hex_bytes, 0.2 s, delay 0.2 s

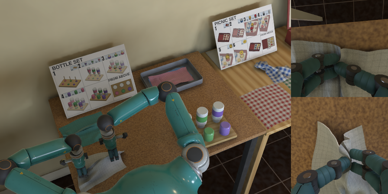R -230 1333 890, 1 100 1, 30 0 -96, 0, tips 0 7 141, 12 22 145, -12 22 145. L -376 1393 833, 0 100 -1, -26 1 97, 0, tips 0 2 135, 12 -9 140, -12 -9 140. Base. Camera 1405, -4 73 68, 100 6 0

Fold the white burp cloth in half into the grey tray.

800800800800800800FFF8008008008008008008008008007FF7FE805800800800FFF8007C57DE8008417E680083D7E7800800800
